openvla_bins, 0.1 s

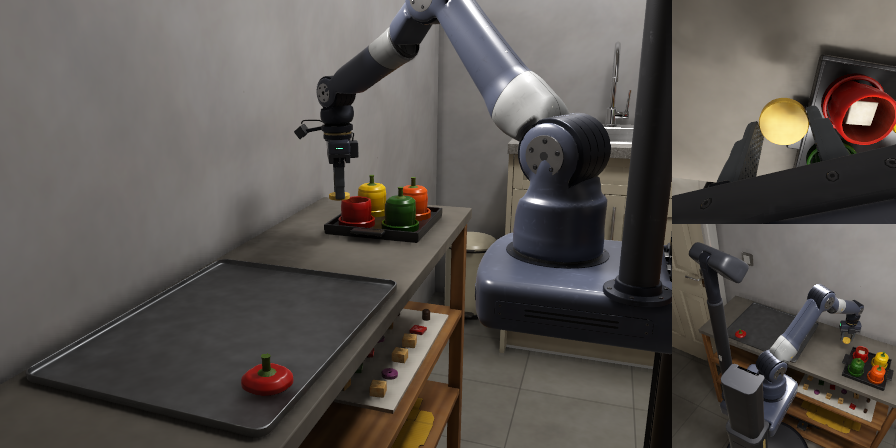R 8 -76 1467, 3 96 27, -5 -27 96, 46. Base. Camera 461, -3 -96 -28

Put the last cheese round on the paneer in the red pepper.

135 124 145 129 133 130 102 128 128 128
